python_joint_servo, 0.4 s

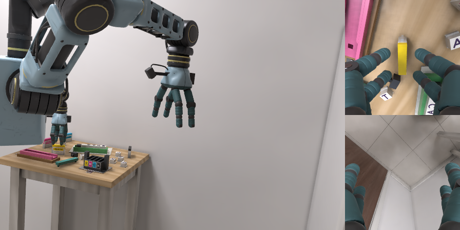R joints -5 135 17 109 -45 84 115, 399 -314 1135, 0 0 -100, 0 100 0, 112, tips 19 -66 131, 19 66 131, -19 66 131, -19 -66 131. L joints 99 117 -113 127 -102 81 77, 269 461 868, 0 0 -100, 41 91 0, 32, tips 19 24 131, 19 -24 131, -19 -24 131, -19 24 131. Torso joints 683. Base. Camera -35 -1015 1269, 52 84 -15, 85 -51 11
right.servo_j([-0.083, 2.348, 0.295, 1.896, -0.785, 1.468, 2.008])
right.gripper.move(0.112)
right.move_thumb(0.019, -0.066, 0.131)
right.move_index(0.019, 0.066, 0.131)
right.move_middle(-0.019, 0.066, 0.131)
right.move_ring(-0.019, -0.066, 0.131)
left.servo_j([1.733, 2.049, -1.975, 2.213, -1.788, 1.413, 1.344])
left.gripper.move(0.032)
left.move_thumb(0.019, 0.024, 0.131)
left.move_index(0.019, -0.024, 0.131)
left.move_middle(-0.019, -0.024, 0.131)
left.move_ring(-0.019, 0.024, 0.131)
torso.move(0.683)
base.move(0.000, 0.000, 0.000)

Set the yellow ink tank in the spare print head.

right.servo_j([-0.081, 2.348, 0.295, 1.896, -0.784, 1.469, 2.008])
left.servo_j([1.737, 2.035, -2.036, 2.193, -1.819, 1.363, 1.358])
left.move_index(0.019, -0.024, 0.132)
left.move_middle(-0.019, -0.024, 0.132)
